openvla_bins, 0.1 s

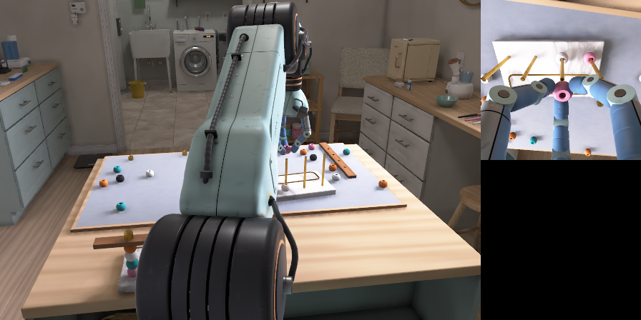R 119 -33 1045, 2 92 39, -96 -9 26, 17, tips 0 -16 146, 17 9 146, -13 8 146. Base. Camera 516, -1 -92 -38

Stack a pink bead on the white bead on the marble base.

128 131 129 128 128 128 5 128 128 128 128 128 128 128 128 128 128 128 128
